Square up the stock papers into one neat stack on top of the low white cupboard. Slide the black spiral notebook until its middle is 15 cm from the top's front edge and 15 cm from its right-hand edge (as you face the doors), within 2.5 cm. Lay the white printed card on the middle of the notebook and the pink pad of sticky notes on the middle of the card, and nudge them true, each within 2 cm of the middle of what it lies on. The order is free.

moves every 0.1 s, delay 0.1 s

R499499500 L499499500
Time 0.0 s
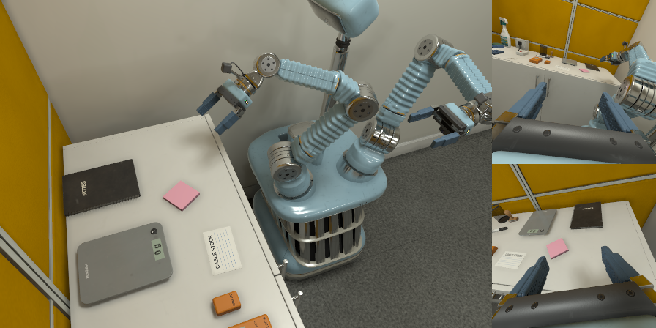C549 R473682448428550451445504584094e588682474 L623679437406507466465496594094e664676535

R498499501
R494498502498501499500
R487496504496501499500e491494508
R478494505493502498500e484489514
R469493507491504497500e476485519 L499498501
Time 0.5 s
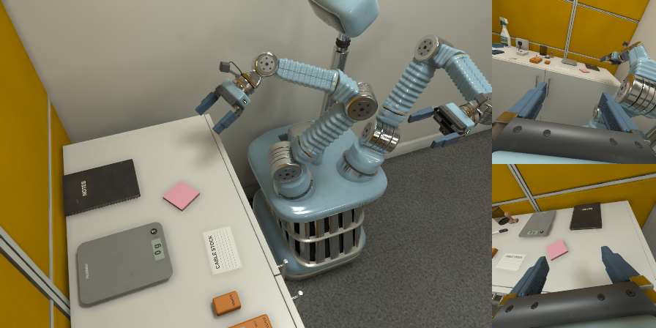C549 R470681449428549450446507584094e585680477 L623679436406507466465496594094e664676535

R460494508489505496500e469482520
R450494507487506496500e460481523
R442490504486504499500e453481526
R438479500486501507500e451484528
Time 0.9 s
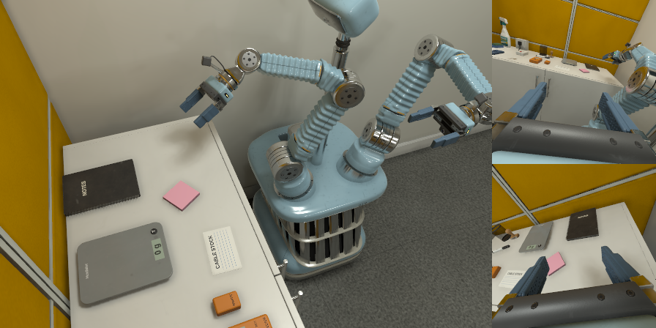C549 R454679451428545447452522585094e570673485 L623679437406507466465496594094e664676535

R437466500487500517500e452489529
R434459502489501523500e451493529
R431460507491505524500e448495527
R428469509493509521500e444497522
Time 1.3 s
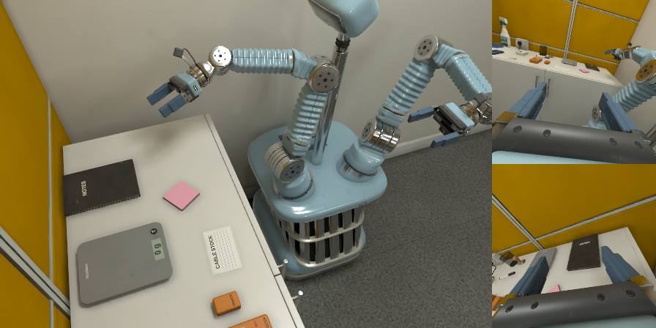C549 R429667452421521442447525581094e551669495 L623679437406507466465496594094e664676535

R426480510496514517500e442499517
R426493509499517512500e440502510
R430506506503519507500e441504504
R436518503504520500500e444506499
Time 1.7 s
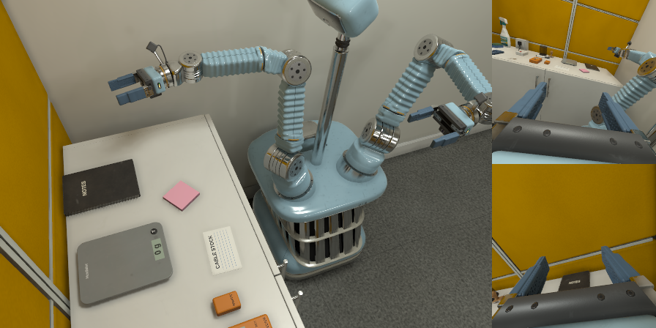C549 R401661455410502456457519588094e529669498 L623679437406507466465496594094e664676535

R447529499505520493500e449507496
R459540493506517486500e454508494
R471548484508513481500
R484555474510507477500
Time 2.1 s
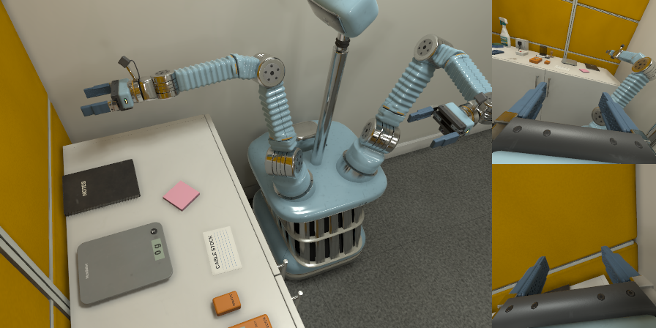C549 R382674453403514478481515597094e510672496 L622679437406507466465496594094e664676535

R497557465511502475500e470506480
R509554460512497474500e475505478
R518548456511493475500e480504477
R524540455510490477500e483504480
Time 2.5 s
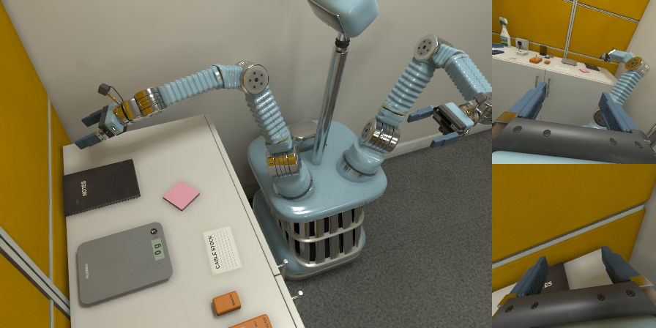C549 R381695440413547485486505599094e500674488 L622679437406507466465496594094e664676535

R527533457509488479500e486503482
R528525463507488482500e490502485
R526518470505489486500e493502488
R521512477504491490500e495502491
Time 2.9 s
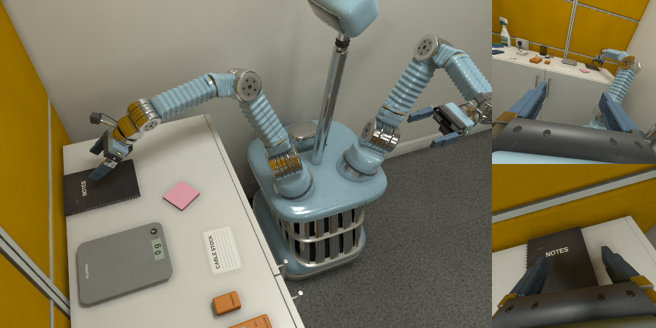C549 R391708424431570479472500596094e496674482 L622679436406507466465496594094e664676535

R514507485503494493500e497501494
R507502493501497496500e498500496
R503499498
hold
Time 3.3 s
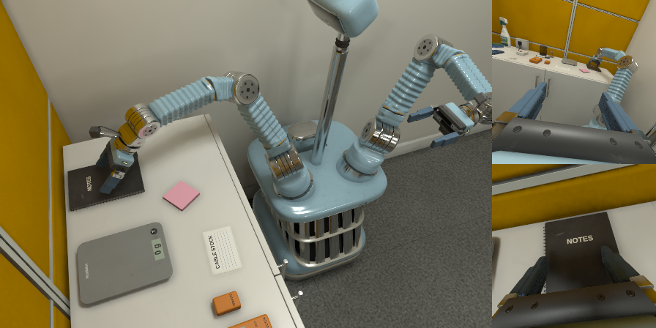C549 R396711418439576477465500593094e495675480 L622679436406507466465496594094e664676535

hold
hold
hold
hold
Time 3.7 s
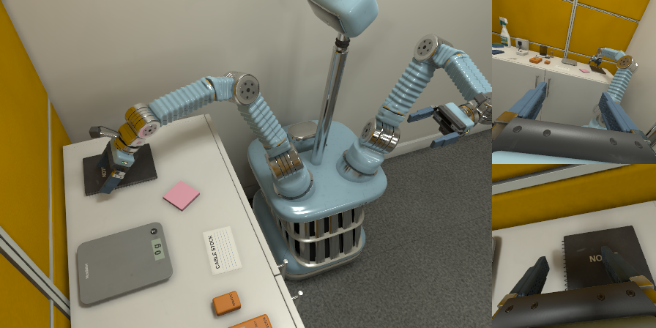C549 R396711418439576477465500593094e495675480 L622679436406507466465496594094e664676535

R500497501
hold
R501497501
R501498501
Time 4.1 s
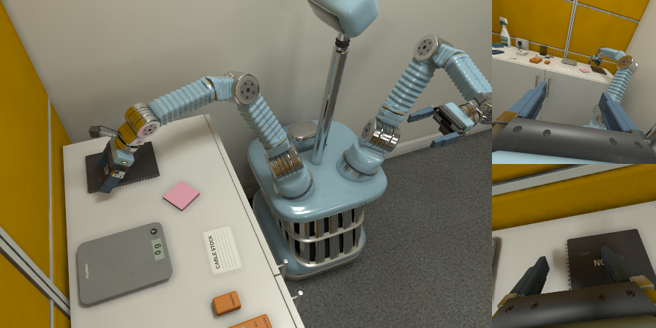C549 R396710419439576477465500594094e495675480 L622679436406507466465496594094e664676535

hold
hold
R503499504
R506499510500501500500
R510499519500502500500
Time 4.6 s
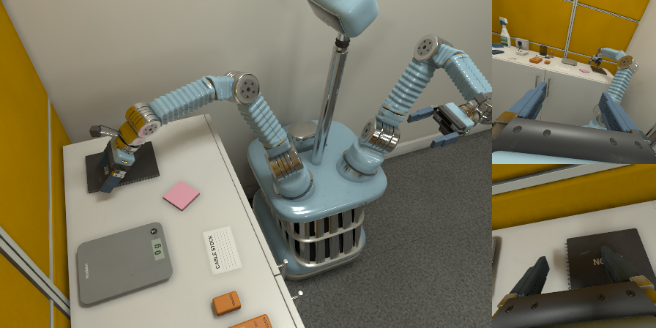C549 R397711420439576477465500594094e496675482 L622679436406507466465496594094e664676535

R514499526500504500500
R517499530500504500500
R518499530500505500500
R517501529500505500500
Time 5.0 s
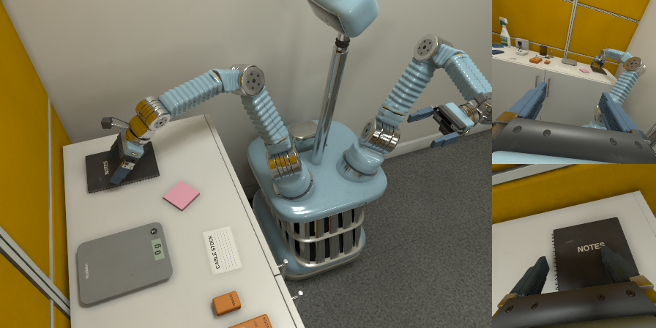C549 R402711430437575480470500595094e501674492 L622679437406507466465496594094e664676535

R516504528500505500500
R512508522
R507511513500502499500
R505510506
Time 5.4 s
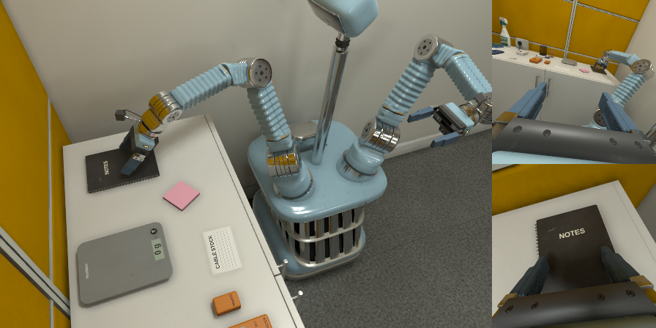C549 R407714439436575483474500597094e506674499 L623679437406507466465496594094e664676535

R507505504
R513503506
R519503509
R527503512
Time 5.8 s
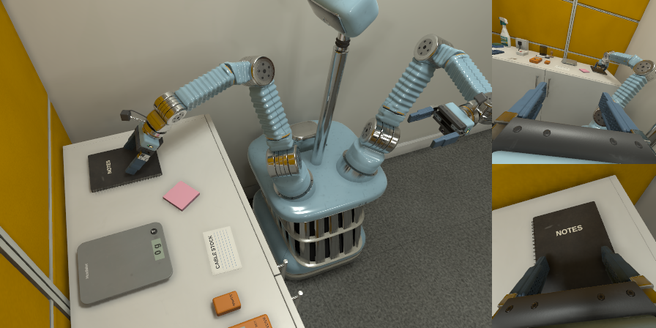C549 R411714441436575483475500597094e509674503 L623679437406507466465496594094e664676535

R533503515501500498500
R537503517501500497500
R538503518
R539503518
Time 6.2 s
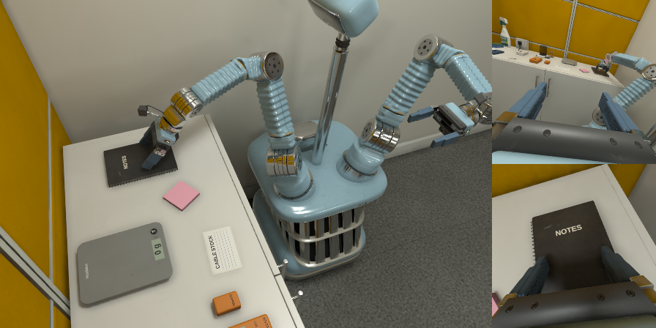C549 R424714447437576484475500597094e518676512 L623679437406507466465496594094e664676535

R539503518501500497500
R537503517
R534503515501499497500
R528503512
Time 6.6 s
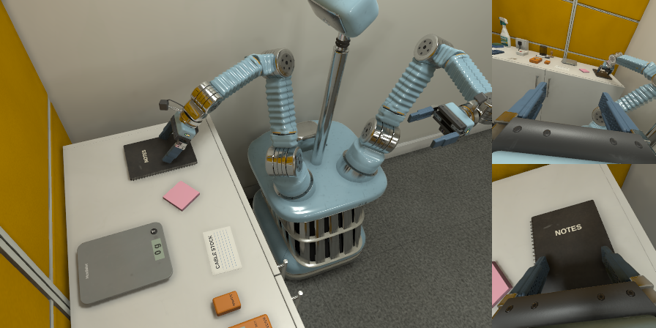C549 R438714453438576484474500597094e528680521 L623679437406507466465496594094e664676535

R521503509
R512503506
R506503502
R502503501
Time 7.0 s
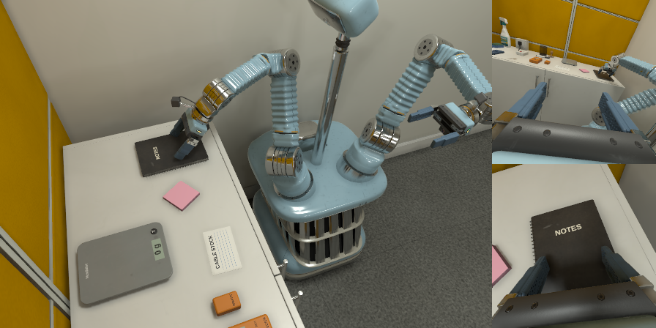C549 R444714455438577483474500597094e532682525 L623679437406507466465496594094e664676535

hold
hold
R500495500
R500485499
R503473492500495499500
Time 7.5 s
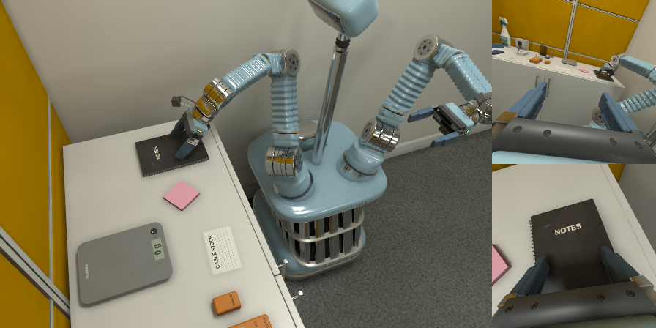C549 R444712455439577484474500597094e531682524 L623679437406507466465496594094e664676535

R507468483500489500500
R513475470499484500500
R517486460499481500500
R519494454499480500500
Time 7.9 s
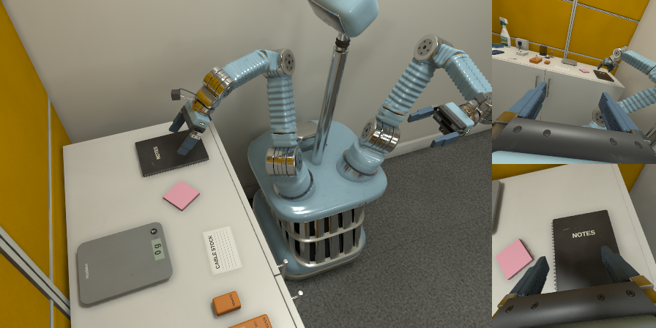C549 R449703446443577472457501590094e526682524 L623679437406507466465496594094e664676535

R519498456499479500500e480500495
R518499459499479500500
R517499461499479500500
R517499462499479501500
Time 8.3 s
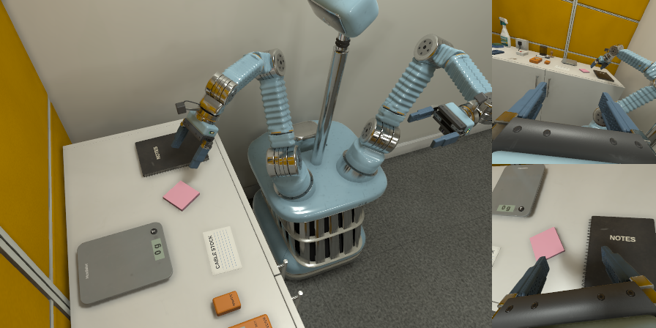C549 R456703429453577457434501575094e517683522 L623679437406507466465496594094e664676535

R516499463499479501500
R516499464499479501500
R516499465499479500500
R517499465499479500500
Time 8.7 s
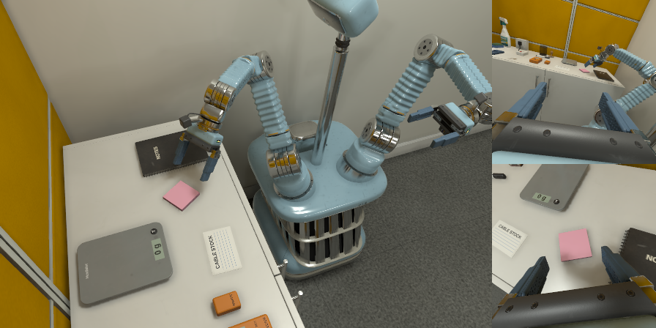C549 R462703415465576445416501554094e507684519 L623679437406507466465496594094e664676535

R517499465499479500500
R517499465499479500500
R517498464499479500500
R517499464499479500500
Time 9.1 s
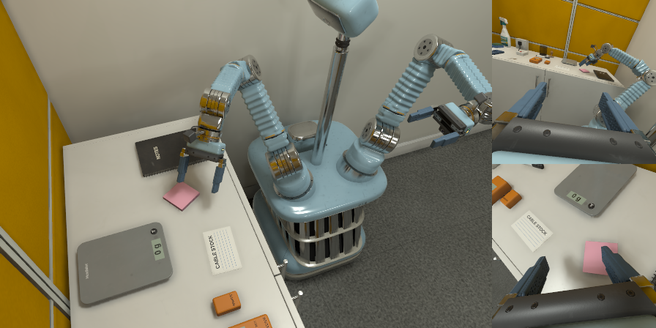C549 R468703401482576437404501529094e496685512 L623679437406507466465496594094e664676535

R517499464499480500500
R518500463499480501500e472504471
R519501461499480501500e470507467
R520504458499479500500e467511462
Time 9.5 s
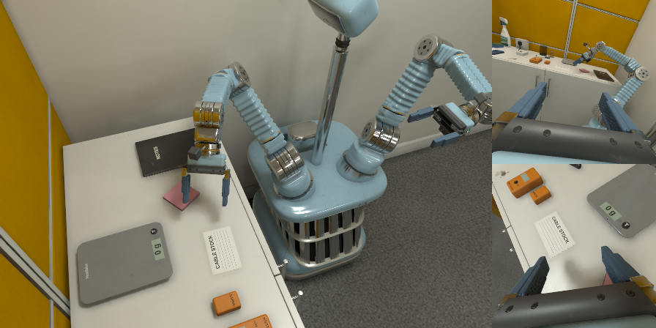C549 R475703387499575434400500502094e486686500 L623679437406507466465496594094e664676535

R520506457499479500500e471510459
R520509459499482500500e474510459
R518510464499485501500e481508464
R514509471499490500500e489505472
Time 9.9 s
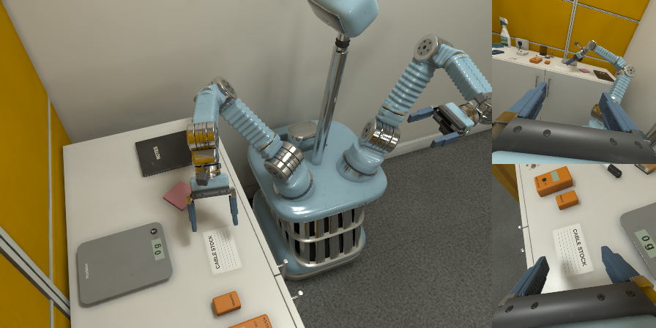C549 R483707371515575436403500477094e476689484 L622679436406507466465496594094e664676535

R509506480499495500500e493504481
R505503490499498500500
R502500497
hold
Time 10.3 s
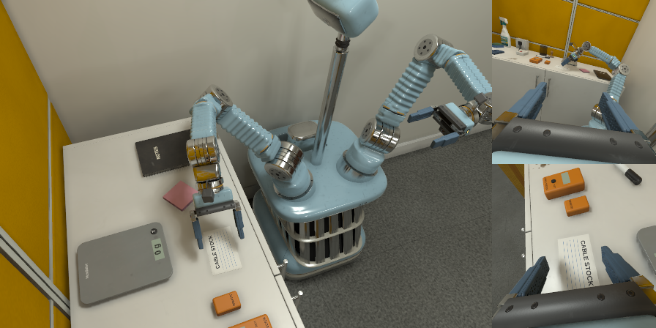C549 R485709366519575436404500472094e474690479 L622679436406507466465496594094e664676535

hold
R501503499500500500492
R502509497
R503515496
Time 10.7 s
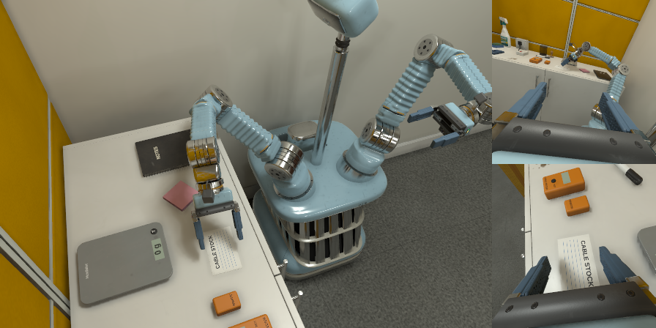C549 R485711365519575436404500472086e474691479 L623679436406507466465496594094e664676535

R502517497
R501515499
R500510500
R500505501
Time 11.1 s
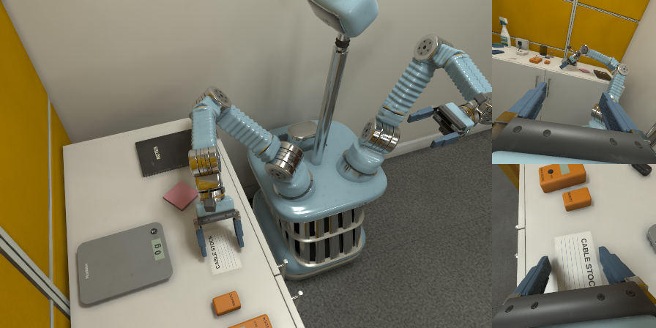C549 R486717364519574436404500472086e473692479 L622679436406507466465496594094e664676535

hold
hold
R501500501500500500489
hold
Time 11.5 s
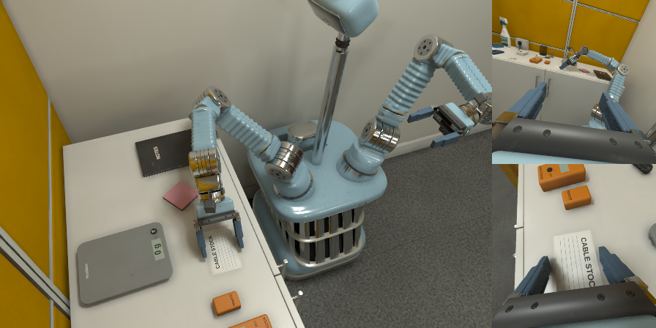C549 R486718364519574436404500472085e473692479 L623679436406507466465496594094e664676535

hold
hold
R499499500
R499494500
R499488501
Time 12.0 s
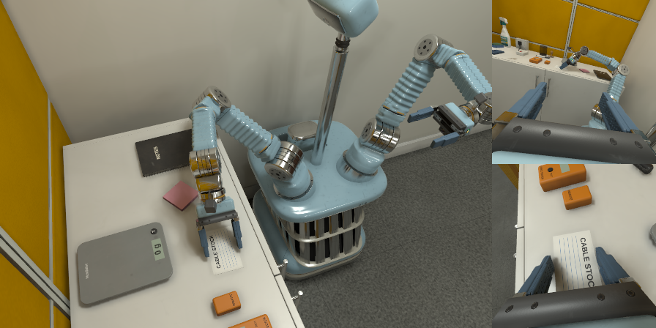C549 R486717364519574436404500472076e473692479 L622679436406507466465496594094e664676535

R500480502
R499476504
R497477508
R495482511
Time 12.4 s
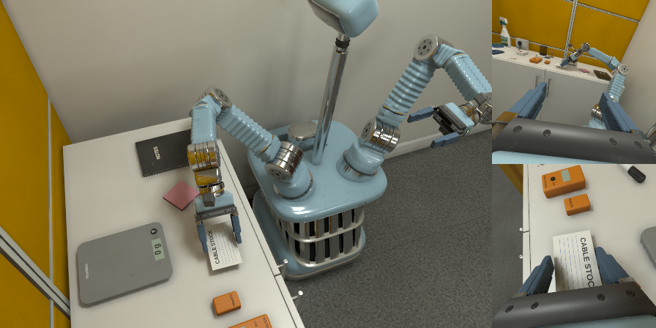C549 R485710365519574436404500472076e474691479 L623679436406507466465496594094e664676535

R496490509
R498495504
hold
hold
hold
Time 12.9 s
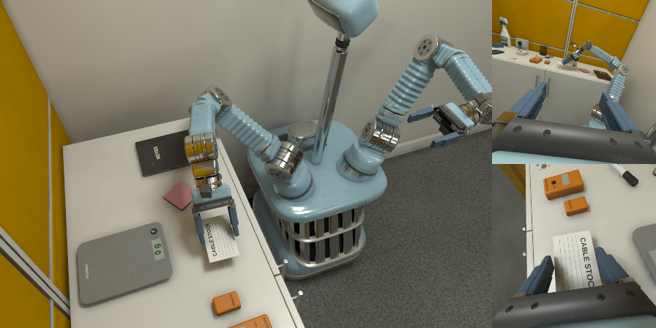C549 R484708367519574436404500472076e474691480 L622679436406507466465496594094e664676535

R495496511500504500500
R489493522500508500500
R482491534500513500500
R479491540500517500500
R477493543500520500500
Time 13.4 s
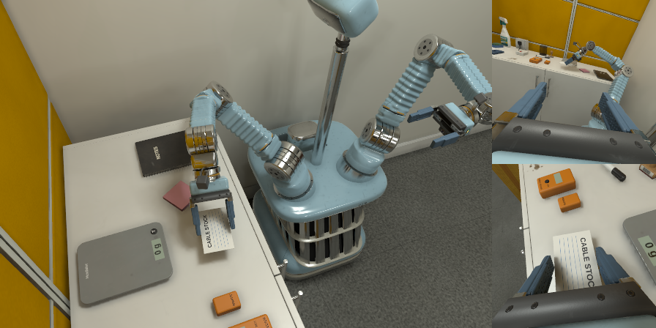C549 R479706376511574434401500484076e475692491 L622679436406507466465496594094e664676535

R477495543500521500500
R477497541501521500500
R478498540501521500500
R479498538501521500500
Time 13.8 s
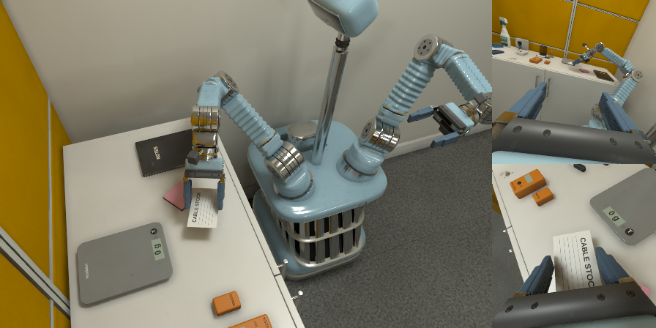C549 R470704392492574433401500511076e482692506 L622679437406507466465496594094e664676535

R480499537500521500500
R480499537500522500500
R481499537500522500500
R481498536501522500500
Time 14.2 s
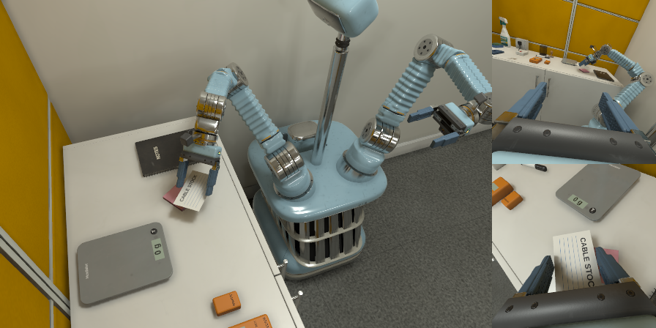C549 R463704406474574438408500539076e491692516 L622679437406507466465496594094e664676535

R480498537501522500500
R480499537500522500500
R480499538500521500500
R480499539500521500500
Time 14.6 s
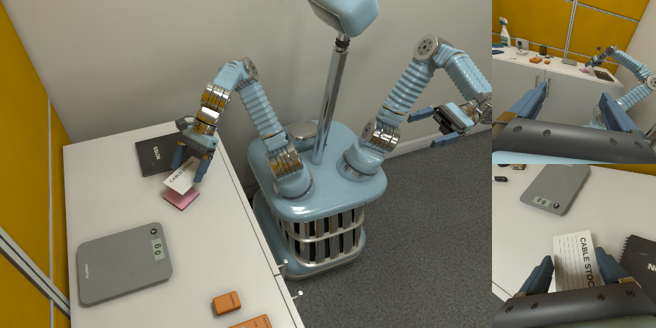C549 R455704420457574448423500564076e500690523 L623679437406507466465496594094e664676535

R479499540501522500500
R479499542500522500500
R477500544500521500500
R476503547500520500500
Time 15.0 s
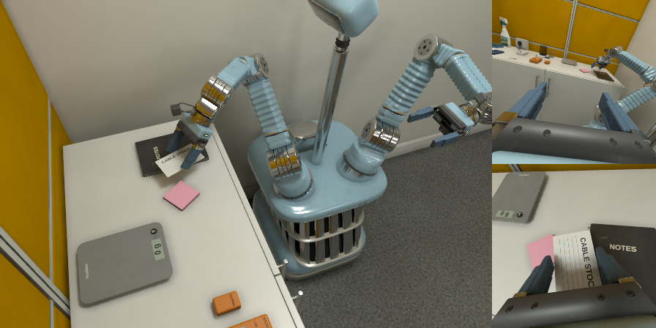C549 R447704436445574462444501583076e510689527 L623679437406507466465496594094e664676535

R476507545501519500500
R483515534501514500500
R490522520501508500500
R496522509
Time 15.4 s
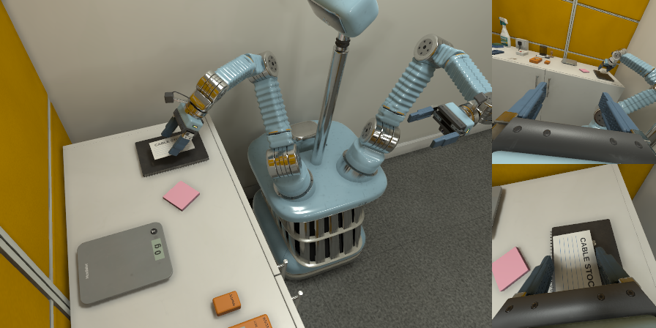C549 R439708451438574475463500593076e515690530 L623679437406507466465496594094e664676535

R499516503500501500518
R500507501
R500502500
hold
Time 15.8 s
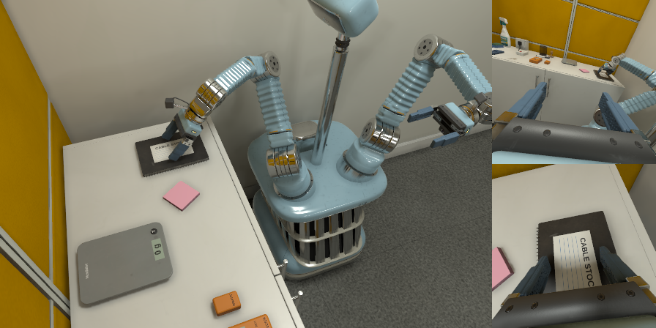C549 R439714452437574476465500594094e516691531 L623679437406507466465496594094e664676535

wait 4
R500500499
hold
hold
hold
R500491499
R500483498500499500500
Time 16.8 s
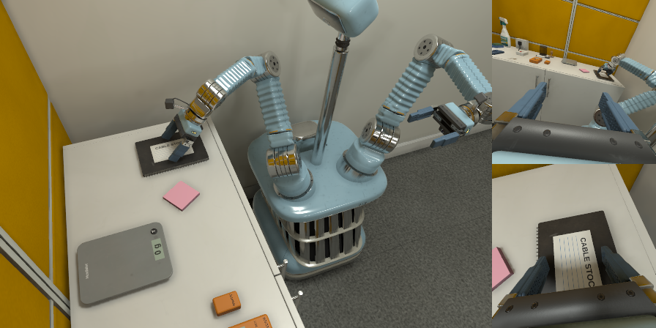C549 R439714452437574477465500594094e516691531 L623679437406507466465496594094e664676535

R503473491500496500500
R506471482500491500500
R511476467500486500500
R514487457500483500500
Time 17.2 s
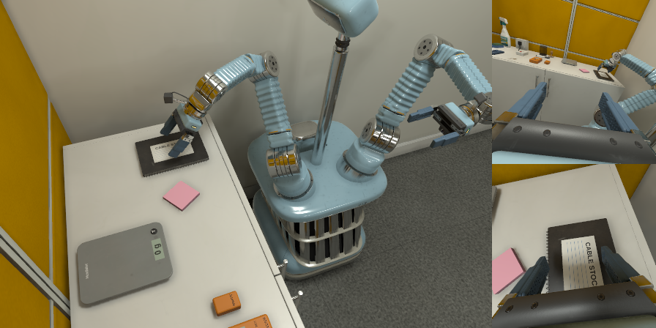C549 R440705448440575472458500591094e512689528 L623679437406507466465496594094e664676535

R517496451500481500500
R517501451499480500500
R517504452499480500500
R516506452500480500500
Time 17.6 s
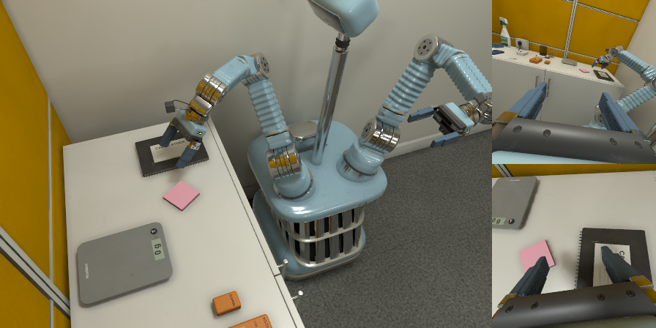C549 R446704430448575458437500577094e503688523 L623679437406507466465496594094e664676535

R515508455500483500500
R514509460500486500500
R512508470499490500500
R508506479499494500500
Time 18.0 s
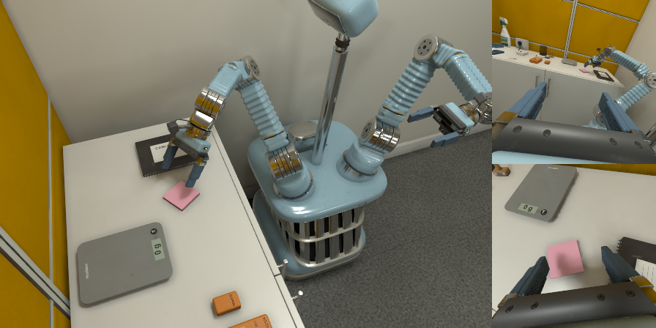C549 R452707413459575448422500562094e496687516 L623679437406507466465496594094e664676535

R504502489
R502500496500499500500
hold
hold
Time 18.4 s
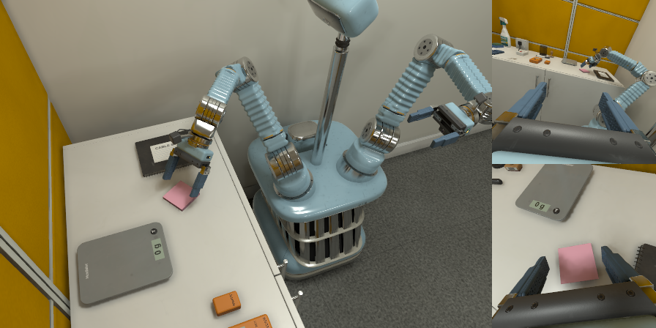C549 R454709409461575446419500559094e495687515 L623679437406507466465496594094e664676535

hold
R498504499500500500492
R496509497
R496514496
R498516497
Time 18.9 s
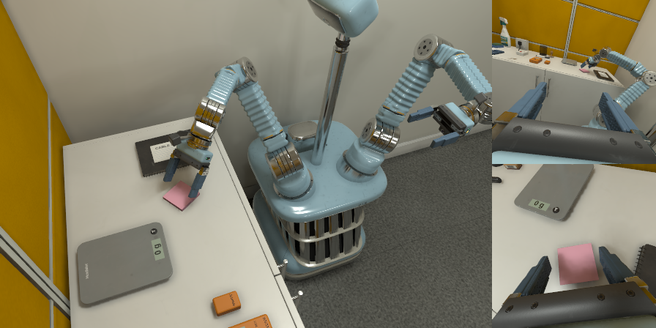C549 R452711408461575446419500559086e495687514 L623679437406507466465496594094e664676535

R499515499
R499511500
R500505500
R500501500500501500500
